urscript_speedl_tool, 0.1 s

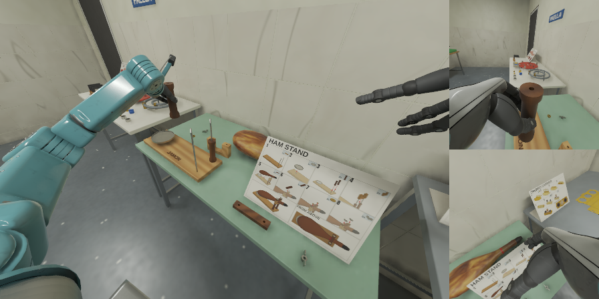R 304 119 271, -28 67 69, 90 42 -4, 96, tips 15 -12 123, 21 106 124, 4 106 125. L -219 213 616, 35 71 61, 86 1 -51, 25, tips 15 -26 124, 20 -66 125, 4 -66 125. Base. Head 26 37. Camera 615, 0 60 80, 100 0 0

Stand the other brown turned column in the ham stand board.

speedl(in_tool([0.000, 0.000, 0.000, 0.00, 0.00, 0.00]), a=5) # right
rq_move(0) # right
set_thumb([0.000, 0.000, 0.000]) # right
set_index([0.000, 0.000, 0.000]) # right
set_middle([0.000, 0.000, 0.000]) # right
speedl(in_tool([0.000, 0.000, 0.000, 0.00, 0.00, 0.00]), a=5) # left
rq_move(227) # left
set_thumb([0.000, 0.000, 0.000]) # left
set_index([0.000, 0.000, 0.000]) # left
set_middle([0.000, 0.000, 0.000]) # left
set_base([-0.002, -0.005, 0.02])
set_head([0.00, 0.00])
